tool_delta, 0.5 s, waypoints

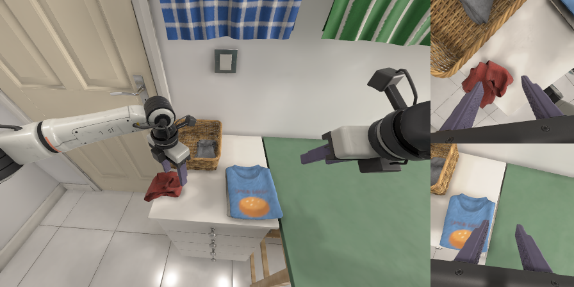R 254 302 250, 0 87 50, 100 0 0, 51. L -140 465 311, -4 100 1, 78 4 -62, 72. Base. Head 0 45. Camera 1344, 0 71 71, 100 0 0

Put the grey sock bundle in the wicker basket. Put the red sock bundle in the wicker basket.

R499499500500499500500 L503494516506497462496 B501500500 E499499
